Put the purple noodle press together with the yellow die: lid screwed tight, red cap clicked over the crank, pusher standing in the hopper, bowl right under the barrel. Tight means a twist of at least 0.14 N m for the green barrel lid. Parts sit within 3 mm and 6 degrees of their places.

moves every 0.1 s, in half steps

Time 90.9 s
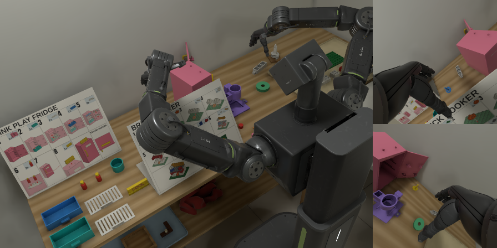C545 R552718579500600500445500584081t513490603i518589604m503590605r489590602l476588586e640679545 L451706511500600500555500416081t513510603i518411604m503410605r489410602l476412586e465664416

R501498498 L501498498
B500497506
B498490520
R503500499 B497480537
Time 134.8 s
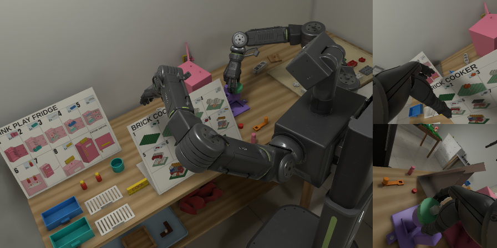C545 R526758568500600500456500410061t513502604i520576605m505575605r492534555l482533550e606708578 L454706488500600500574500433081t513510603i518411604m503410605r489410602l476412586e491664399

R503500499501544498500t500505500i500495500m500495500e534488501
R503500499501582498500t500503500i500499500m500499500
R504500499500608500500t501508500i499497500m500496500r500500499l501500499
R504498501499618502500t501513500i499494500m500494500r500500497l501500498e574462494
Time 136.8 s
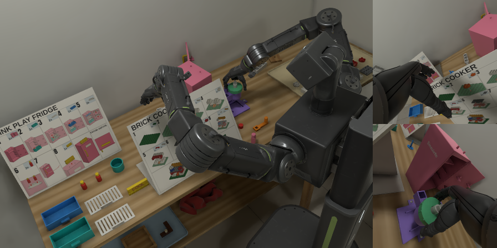C545 R526758568503600500404503527073t512497604i520582605m505583605r492534552l482533547e618694576 L454706488500600500574500433081t513510603i518411604m503410605r489410602l476412586e491664399

R499496502499376504500r500501503l500500503
R499496504498376506500r500500502
R497496501498374506500
R498496499496374505500r500500501l500500501
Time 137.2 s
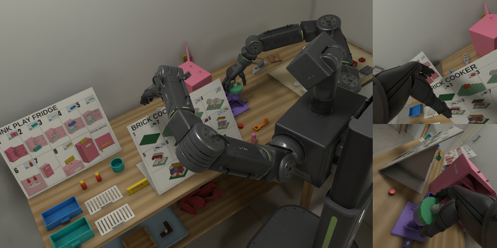C545 R526758569502600501409503458074t512496604i520583605m505583605r492534555l482533549e619702577 L454706488500600500574500433081t513510603i518411604m503410605r489410602l476412586e491664399

R499498497497372503500e426538506
R501498496497380503500t500503500i500496500m500497500e415518500
R499498496497408503500t500505500i500494500m500495500
R499496496497444501500t500505500i500494500m500495500
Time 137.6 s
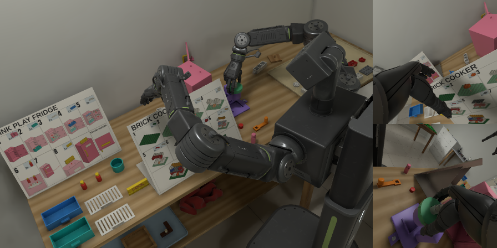C545 R526758569501600500448501415068t512499605i520579605m505580605r492534555l482533550e608706578 L454706488500600500574500433081t513510603i518411604m503410605r489410602l476412586e491664399

R501498496498478499500t500505500i500494500m500495500
R503498499500506500500t500505500i500494500m500495500
R503498499500546500500t500505500i500494500m500495500
R502498501502582501500t501500500i500499500m500495500
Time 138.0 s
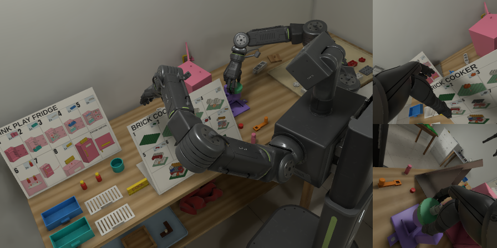C545 R526758568501600500445500417059t512502604i520574605m505575605r492534555l482533550e607707578 L454706488500600500574500433081t513510603i518411604m503410605r489410602l476412586e491664399

R503500499502608501500t501504500i499497500m500498500e575472499
R504500499500618500500t501510501i499494501m500497500r500500498l501500499
R504498499499622502500t500516500i499491500m500494499l501500498
R503498499499622502500r500500497
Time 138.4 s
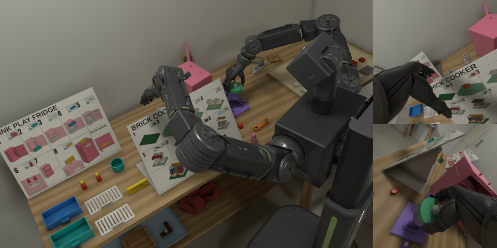C545 R526758569502600501405502469058t512505605i520575605m505575605r492534554l482533548e618701577 L454706488500600500574500433081t513510603i518411604m503410605r489410602l476412586e491664399

R503500497499622502500t501513499i499490500m500492499l500500498e517458489
R501500496501622504500r500500498l500500498
R501500498501622504500r500500498
R501498498501622503500r500500498l500500498
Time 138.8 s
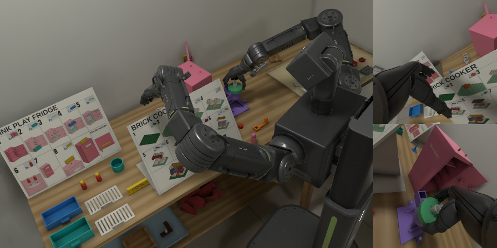C545 R526758568502600499407502537058t512505604i520575605m505575605r492534551l482533546e619695576 L454706488500600500574500433081t513510603i518411604m503410605r489410602l476412586e491664399

R501498498501624503500e426474493
R501498498504618501500t501509500i499493500m500494500r500500499e412462486
R501498498504590501500t500503500i500498500m500498500l500500501
R501498498504556501500t499500500i500501500m500501500r500500501
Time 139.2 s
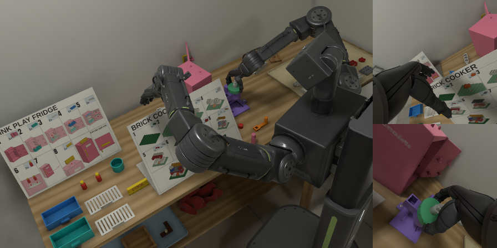C545 R526758568501600499441501581058t512504604i520575605m505575605r492534550l482533545e608690574 L454706488500600500574500433081t513510603i518411604m503410605r489410602l476412586e491664399

Rt500499500i500502500m500502500
Rt501499500i500502500m500502500
Rt501498500i500503500m500503500
R502500501500502500500t501494500i500505500m500505500r500500501
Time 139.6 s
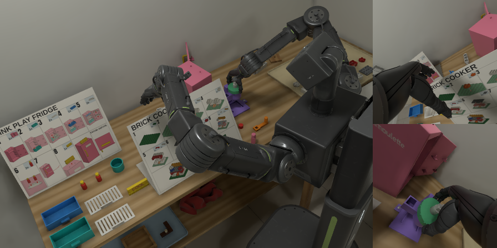C545 R526758568500600500451500587064t512501604i521578605m505578605r492534551l482533546e605689574 L454706488500600500574500433081t513510603i518411604m503410605r489410602l476412586e491664399

Rt501494500i500506500m500505500r500500502l500500501
Rr499500503l500500503
R503498499500496500500i499501500
R503498499500464500500r500500502l500499502
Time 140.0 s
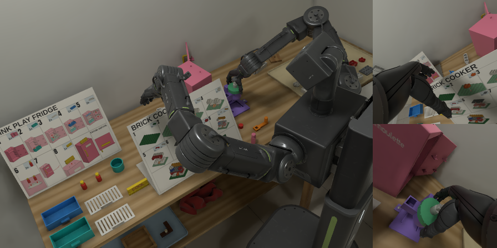C545 R526758568500600500450500586074t512496604i520583605m505582605r491534554l482533549e605690574 L454706488500600500574500433081t513510603i518411604m503410605r489410602l476412586e491664399

R503498499500426500500r500500502l500500501e556514509
R503498499500396500500
R503498499500384500500e576534512
R502498501499378502500
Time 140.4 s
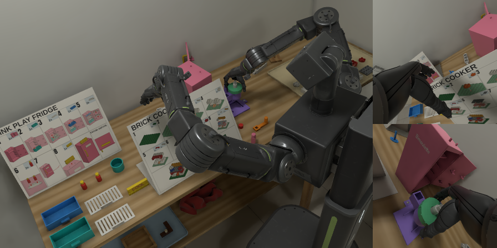C545 R526759568502600500411502546074t512496604i520583605m505582605r492534556l482533550e615692575 L454706488500600500574500433081t513510603i518411604m503410605r489410602l476412586e491664399

R502498501499378504500
R499496502499378504500
R499496502499378504500
R497494501498378506500
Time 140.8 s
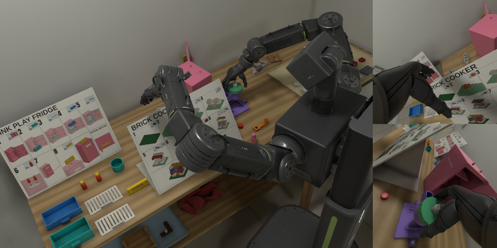C545 R526759568503600501401503487074t512496604i520583605m505582605r492534556l482533550e620699577 L454706488500600500574500433081t513510603i518411604m503410605r489410602l476412586e491664399

R498496499496376505500
R499496497497376503500
R499498496497380503500t500504500i500497500m500497500e421528502
R499498496497406503500t500507500i500494500m500495500
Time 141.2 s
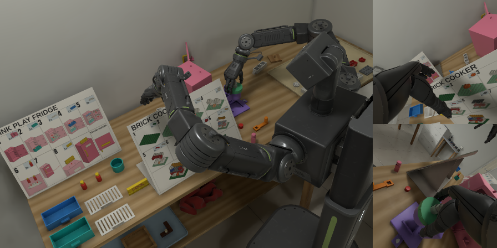C545 R526758569501600501439501421070t512498604i520581605m505581605r492534556l482533550e612706578 L454706488500600500574500433081t513510603i518411604m503410605r489410602l476412586e491664399

R499496496497440501500m500495500
R501498498498476499500t500506500i500494500m500495500
R503498499500502500500t500506500i500494500m500495500
R503498499500548500500t500502500i500494500m500495500e534486501
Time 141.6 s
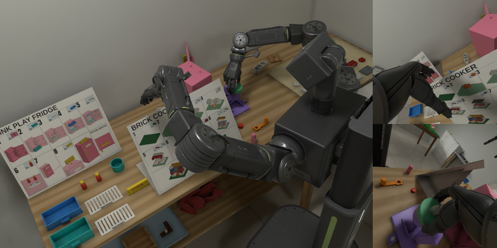C545 R526758568501600500450500413059t512503604i520575605m505575605r492534556l482533550e606707578 L454706488500600500574500433081t513510603i518411604m503410605r489410602l476412586e491664399

R503500499503592499500t500503500i500498500m500499500
R504498501503624499500t501509501i500497501m500498500r500500499
R504500501502638501500t501515500i499494500m500495499r500500497l501500498e567446490
R503498499499638504500t502516499i499491500m500493499
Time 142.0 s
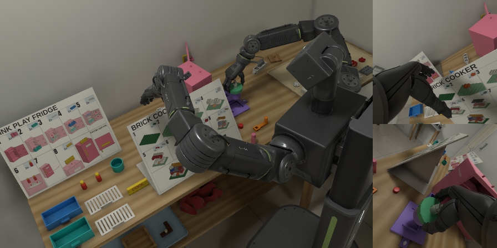C545 R526759569503600502407503464058t513505605i520576605m505576605r492534554l482533549e617702577 L454706488500600500574500433081t513510603i518411604m503410605r489410602l476412586e491664399

R502500494499632504500t501514499i499490500m500492499e525460490
R502500494499630504500r500500498l501500498e506484496
R501498496501634504500m500492500r500500498
R501498498502642505500t503513500r500500498l500500498
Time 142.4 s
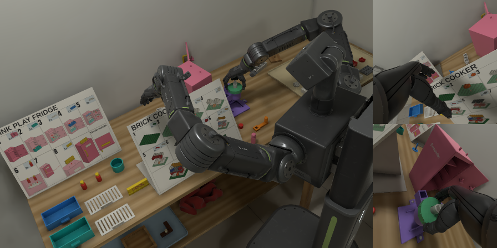C545 R526759568503600499407503538057t512506604i520576605m505576605r492534551l483533546e619696576 L454706488500600500574500433081t513510603i518411604m503410605r489410602l476412586e491664399

R499498497505644504500t503512500m500492500e412468492
R499498497505620504500t501506500i499496500m500496500
R499498497506580502500t499500500i500501500m500501500r500500501l500500501
R500498500504516501500t499500500m500502500
